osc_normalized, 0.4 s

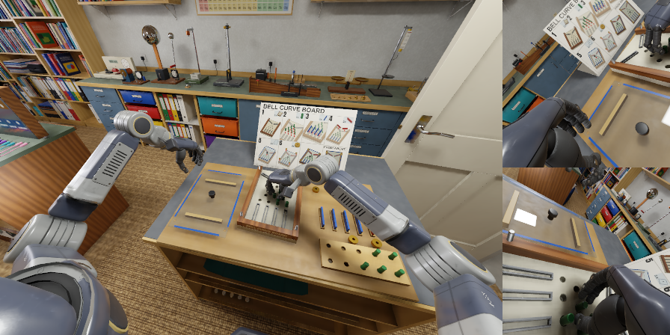R 563 18 55, 6 4 -100, 56 83 7, 21, tips 15 30 124, 24 65 126, 6 66 125, -10 41 59, -22 40 53. L 551 333 151, 0 0 -100, -91 42 0, 39, tips 15 -20 124, 21 -74 125, 4 -74 125, -12 -74 122, -28 -76 109. Base. Camera 117 19 563, 74 16 -65, 21 -98 0

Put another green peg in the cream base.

[-0.004, -0.004, 0.049, 0.000, 0.000, 0.000, 0.49, 0.000, 0.000, 0.000, 0.000, 0.000, 0.000, 0.000, 0.000, 0.000, 0.001, -0.005, 0.031, 0.000, -0.001, 0.021, 0.000, 0.000, 0.000, 0.000, 0.000, 0.000, 0.18, 0.000, 0.000, 0.000, 0.000, 0.000, 0.000, 0.000, 0.000, 0.000, 0.000, 0.000, 0.000, 0.000, 0.000, 0.000, 0.000, 0.000, 0.000]
